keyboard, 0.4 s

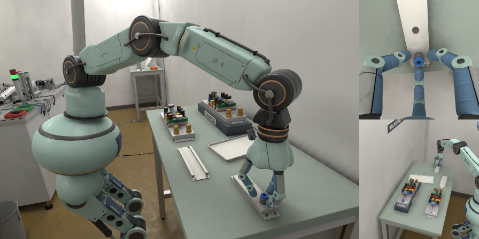R 186 350 405, 0 100 0, 93 0 -38, 32, tips 0 -24 146, 21 12 146, -20 12 147. Base. Camera 390, -2 35 94, 100 4 0

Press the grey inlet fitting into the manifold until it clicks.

> f5 x1 thumb 0 2 0 index -1 -1 0 middle 2 -1 0
